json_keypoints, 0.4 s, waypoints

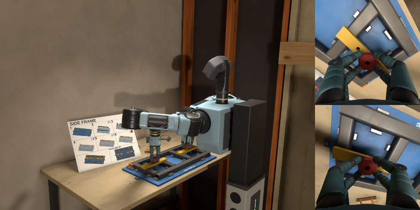R 358 -124 930, -1 1 -100, -31 95 1, 23, tips 19 -20 129, 19 19 130, -19 19 130, -19 -20 130. L 359 179 931, 0 0 -100, -72 69 0, 22, tips 19 19 130, 19 -19 130, -19 -19 130, -19 19 130. Base. Camera -682 1265 1531, 67 -71 -19, -73 -69 1
{"right": {"points": [358.9, -125.4, 1050.1, 364.3, -144.5, 929.8, 350.8, -103.6, 930.4], "thumb": [18.9, -19.9, 129.4], "index": [18.6, 19.4, 130.3], "middle": [-18.6, 18.7, 130.4], "ring": [-18.6, -19.5, 130.0]}, "left": {"points": [358.7, 179.4, 1050.8, 343.7, 193.9, 930.8, 374.1, 164.8, 930.8], "thumb": [18.8, 19.1, 129.7], "index": [18.6, -19.2, 130.4], "middle": [-18.6, -19.5, 130.4], "ring": [-18.6, 19.4, 130.1]}, "base": [0.0, 0.0, 0.000]}

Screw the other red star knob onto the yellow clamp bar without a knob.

{"right": {"points": [359.0, -126.4, 1048.7, 360.2, -149.7, 928.4, 355.6, -100.0, 929.1], "thumb": [18.9, -23.9, 129.4], "index": [18.6, 22.4, 130.3], "middle": [-18.6, 21.8, 130.5], "ring": [-18.6, -23.5, 130.0]}, "left": {"points": [358.9, 179.5, 1049.3, 344.1, 200.6, 929.3, 371.7, 157.8, 929.2], "thumb": [18.8, 24.1, 129.7], "index": [18.6, -23.2, 130.4], "middle": [-18.6, -23.5, 130.4], "ring": [-18.6, 24.4, 130.1]}, "base": [0.0, -0.1, 0.000]}
